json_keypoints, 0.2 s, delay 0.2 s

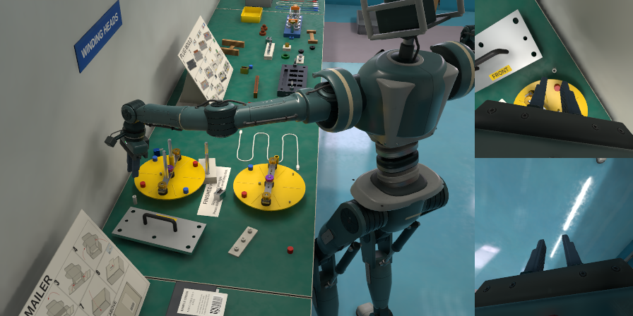R 364 -648 120, 1 0 -100, -3 100 0, 31. L 318 750 136, -5 16 -99, 99 14 -3, 25. Base. Camera -963 976 1135, 73 -33 -60, -42 -91 0
{"right": {"points": [362.6, -647.9, 239.8, 364.4, -673.5, 119.8, 362.7, -622.2, 119.8]}, "left": {"points": [323.8, 730.5, 254.2, 340.3, 753.1, 135.3, 295.3, 746.8, 136.6]}, "base": [0.0, 0.0, 0.000]}

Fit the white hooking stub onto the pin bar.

{"right": {"points": [362.9, -647.6, 239.8, 364.6, -673.3, 119.8, 363.0, -621.9, 119.8]}, "left": {"points": [322.2, 737.0, 205.2, 338.1, 764.5, 87.3, 294.2, 752.9, 87.5]}, "base": [0.1, 0.0, 0.000]}
